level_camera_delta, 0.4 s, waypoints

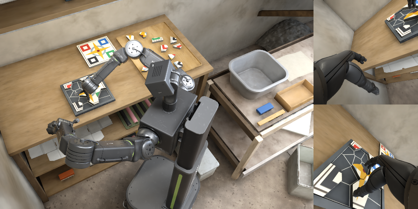R -321 1425 1115, -1 100 0, -39 -1 92, 73, tips 13 -3 105, 20 82 105, 6 82 105, -9 34 55, -18 33 49. L -416 1381 822, 1 100 1, 78 0 -63, 79, tips 13 7 104, 20 -85 106, 5 -85 105, -8 -34 55, -18 -33 50. Base. Camera 1492, 5 80 59, 100 -6 0

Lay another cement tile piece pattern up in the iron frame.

R599500628500503499501t500500500i500500500m500499500r500500500l500500500 L500500500500500500499t500501500i500501500m500500500r500500500l499500499 B500500500
